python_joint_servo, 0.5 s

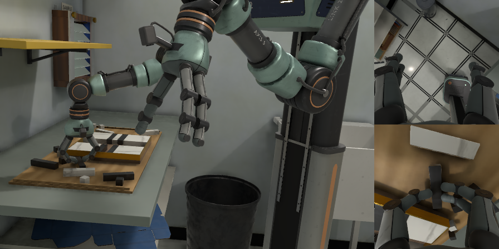R joints 21 17 54 16 -76 -6, 503 -391 24, 0 0 -100, 100 -6 0, 15, tips 0 -17 130, 12 15 131, -12 15 131. L joints 16 -7 110 -17 -104 83, 546 244 289, 36 16 -92, 3 -99 -16, 126, tips 0 75 145, 12 -74 147, -12 -74 147. Torso joints 912. Base. Camera 783 674 410, -53 -82 -22, -85 53 6
right.servo_j([0.361, 0.290, 0.940, 0.275, -1.320, -0.111])
right.gripper.move(0.015)
right.move_thumb(0.000, -0.017, 0.130)
right.move_index(0.012, 0.015, 0.131)
right.move_middle(-0.012, 0.015, 0.131)
left.servo_j([0.280, -0.126, 1.925, -0.293, -1.820, 1.455])
left.gripper.move(0.126)
left.move_thumb(0.000, 0.075, 0.145)
left.move_index(0.012, -0.074, 0.147)
left.move_middle(-0.012, -0.074, 0.147)
torso.move(0.912)
base.move(0.000, 0.000, 0.000)

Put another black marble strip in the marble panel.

right.servo_j([0.340, 0.299, 1.013, 0.284, -1.371, -0.096])
right.gripper.move(0.000)
right.move_thumb(0.000, -0.013, 0.128)
right.move_index(0.012, 0.012, 0.130)
right.move_middle(-0.012, 0.012, 0.130)
left.servo_j([0.280, -0.126, 1.926, -0.293, -1.820, 1.454])
